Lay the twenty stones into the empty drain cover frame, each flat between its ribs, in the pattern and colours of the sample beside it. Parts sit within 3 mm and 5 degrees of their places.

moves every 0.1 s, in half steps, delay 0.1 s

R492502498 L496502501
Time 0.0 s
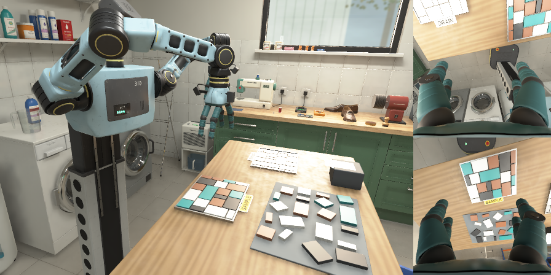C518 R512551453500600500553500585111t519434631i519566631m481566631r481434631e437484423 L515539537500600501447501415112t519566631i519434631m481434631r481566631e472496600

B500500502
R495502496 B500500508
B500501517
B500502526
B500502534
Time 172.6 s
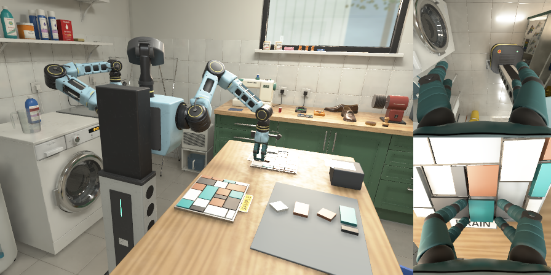C518 R572615553502600509465509407051t519467631i519534631m481533630r481467631e507517568 L376571622499600500594501465112t519566631i519434631m481434631r481566631e321529566

hold
Rm500501501r500499500
Rt500499500
hold
Ri500501500r500499500e519506499
Re528488481
Re535472462
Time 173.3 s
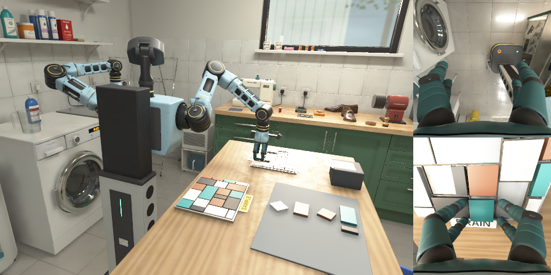C518 R572614553503600509465509407052t519466631i519534631m481536631r481466631e507517568 L376571622499600500594501465112t519566631i519434631m481434631r481566631e321529566

Re539464450
R499484498e525472461
R498468499498500499500e507486481
R499470504491500502500e499512512
R500484508482500505500
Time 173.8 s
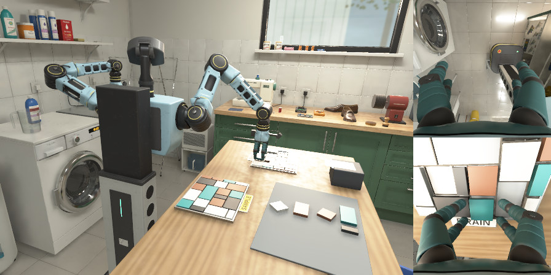C518 R572613553503600509465509407053t519466631i519535631m481535631r481465631e509509559 L376571622499600500594501465112t519566631i519434631m481434631r481566631e321529566

R500510506484498506500
R501528504
R497528495
R494518490
R492506485
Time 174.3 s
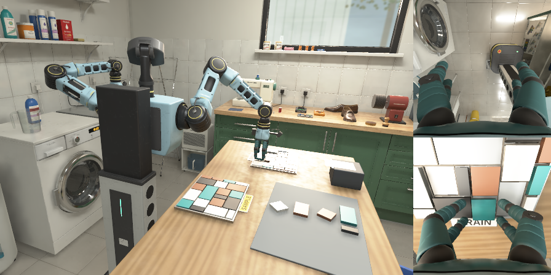C518 R573613554500600500465500406053t519466631i519535631m481535631r481465631e509513563 L376571623499600500594501465112t519566631i519434631m481434631r481566631e321529566

R491500487
R491500487
R491498487
R492486490
R491472493
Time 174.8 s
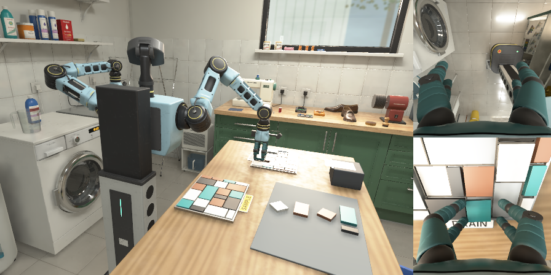C518 R572614551500600500465500406053t519466631i519535631m481535631r481465631e509512562 L376571623499600500594501465112t519566631i519434631m481434631r481566631e321529566

R470472496
R442484499e471490500
R419494499e459486497
R415500499e457490498
R436514499e480500505
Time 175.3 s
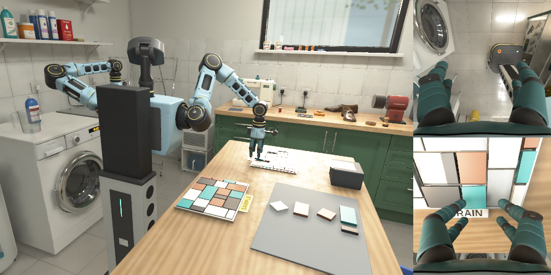C518 R565610551500600500465500406053t519466631i519535631m481535631r481465631e501508561 L376571623499600500594501465112t519566631i519434631m481434631r481566631e321529566

R463528498e514512510
R490528497e534514512
R503518497e539514511
R507506496
R506500493
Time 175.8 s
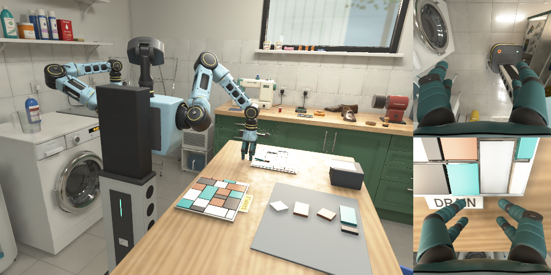C518 R557614551500600500465500406053t519466631i519535631m481535631r481465631e498507560 L376571623499600500594501465112t519566631i519434631m481434631r481566631e321529566

R506500493
R508500494
R507494496
R505488497
R519486505
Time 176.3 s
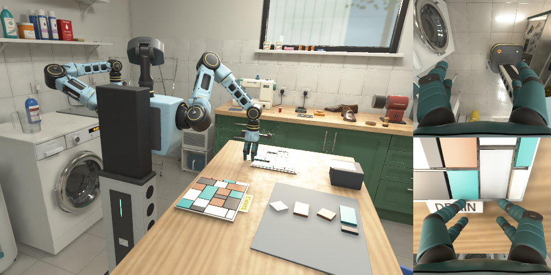C518 R560614550500600500465500406053t519466631i519535631m481535631r481465631e501508560 L376571622499600500594501465112t519566631i519434631m481434631r481566631e321529566

R542490512e544528522
R562496517e559538527
R569498519
R550500514
hold
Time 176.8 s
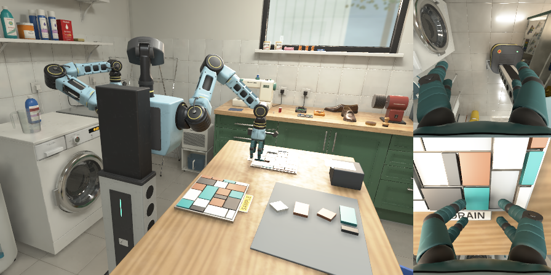C518 R569612552499600500466500406053t519466631i519535631m481535631r481465631e506511563 L376571623499600500594500465112t519566631i519434631m481434631r481566631e321529566

R504500501
hold
hold
hold
hold
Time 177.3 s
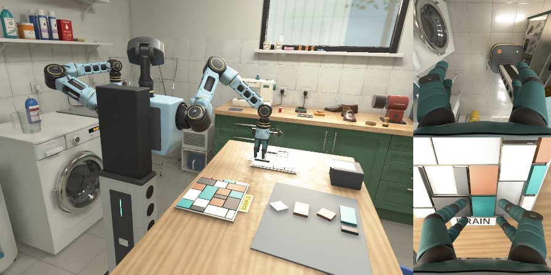C518 R573612553500600500465500406053t519466631i519535631m481535631r481465631e508512563 L376571622499600500594501465112t519566631i519434631m481434631r481566631e321529566

hold
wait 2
R496486499
R497474495500502500500t500499500r500499500
R503470476500504500500
R509478453500508500500
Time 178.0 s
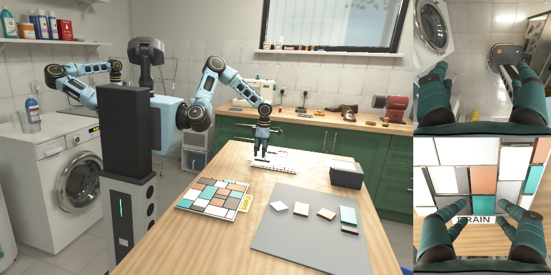C518 R573610553500600500465500406053t519465631i519535631m481535631r481465631e507511563 L376571623499600500594501465112t519566631i519434631m481434631r481566631e321529566

R517488424500512500500
R526494399500512500500
R531494382498514499500
R533494374498512499500
R532496370498514499500
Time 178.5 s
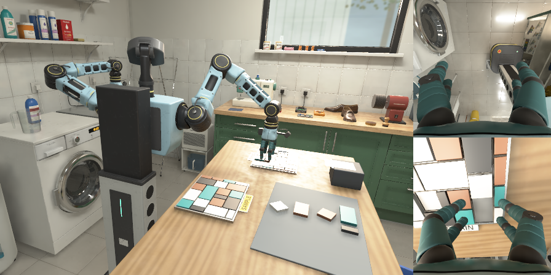C518 R578607535499600501457501410054t519465631i519535631m481535631r481465631e514509557 L376571622499600500594500465112t519566631i519434631m481434631r481566631e321529566

R532496370498512499500
R532498368498512499500
R534498368499512498500
R534498368499514498500
R532498368499514498500
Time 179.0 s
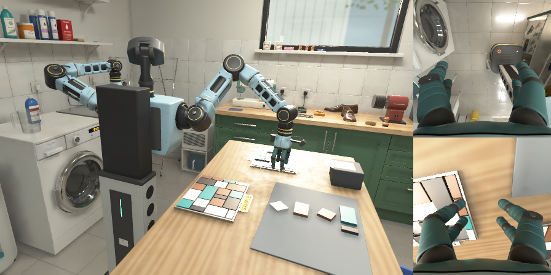C518 R585606508499600501449501414054t519465631i519535631m481535631r481465631e528509545 L376571622499600500594500465112t519566631i519434631m481434631r481566631e321529566

R532500368496512499500
R532502368496512499500
R534502368496512499500
R534504368499514498500
R534504368499514498500
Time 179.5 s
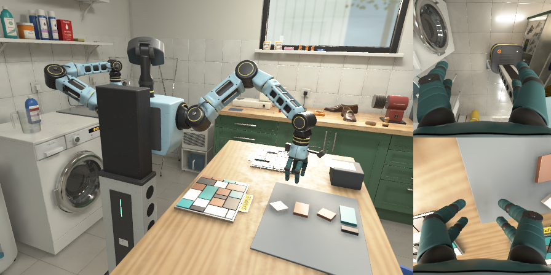C518 R593606481499600501441500419054t519465631i519535631m481535631r481465631e541514529 L376571622499600500594500465112t519566631i519434631m481434631r481566631e321529566

R534506370499512498500
R532508370498512499500
R534510370499512498500e549594414
R532512378499514498500e544606417
R529512388497512497500e534612422
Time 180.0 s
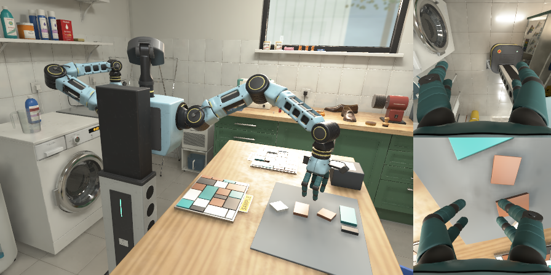C518 R600607456499600501434500425054t519465631i519535631m481535631r481465631e551526509 L376571622500600500594500465112t519566631i519434631m481434631r481566631e321529566

R520516412499510498500e521604431
R513516437499508498500e513590445
R506516464499506498500
hold
R499506496
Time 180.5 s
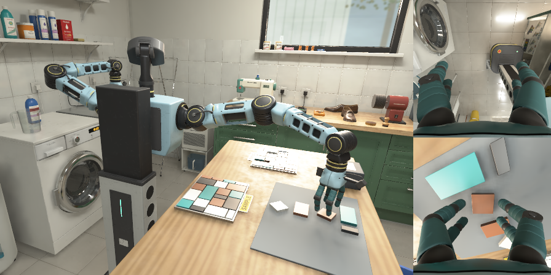C518 R605611438500600500429500430054t519465631i519535631m481535631r481465631e556544497 L376571622499600500594500465112t519566631i519434631m481434631r481566631e321529566

hold
R496502499
R494502498500500500500
hold
hold
R496514499
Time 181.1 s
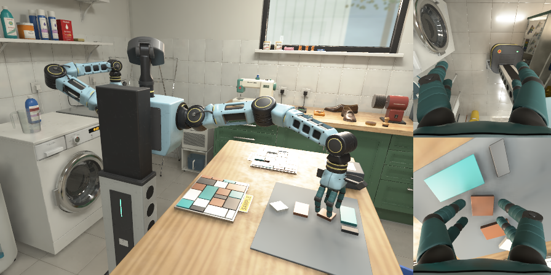C518 R605611437500600500428500430054t519465631i519535631m481535631r481465631e556545496 L376571622499600500594501465112t519566631i519434631m481434631r481566631e321529566

R496528499
R496534499
R496530499t500505500i500495500m500495499r500505500
R496520499m500495499
R496512501t500505500m500495500
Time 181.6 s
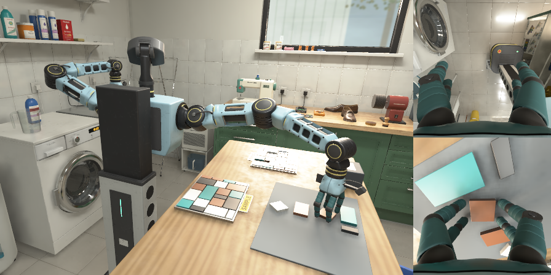C518 R605616437500600500428500430050t519467631i519533631m481534631r481466631e556547495 L376571622499600500594501465112t519566631i519434631m481434631r481566631e321529566

R494506500t500505500i500495500m500495500r500505500
hold
Ri500495500m500495500r500505500
Rt500509498i500486497m500486497r500514497
Rt500515496i500476493m500477493r500523493
Rt500516495i500475492m500475492r500524492
R496498499t500515496r500523493
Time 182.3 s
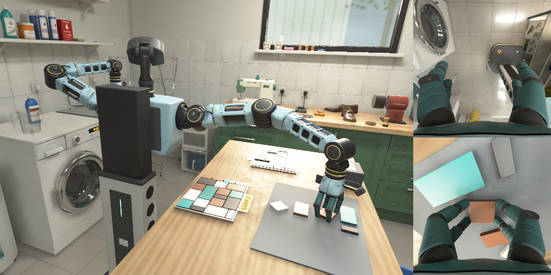C518 R605617437500600500428500430040t519472630i519529631m481528631r481472630e556547495 L376572622499600500594500465112t519566631i519434631m481434631r481566631e321529566

R496480499
R495468511500506500500
R491460531500516500500
R487464561501524502500
R486472589501528502500
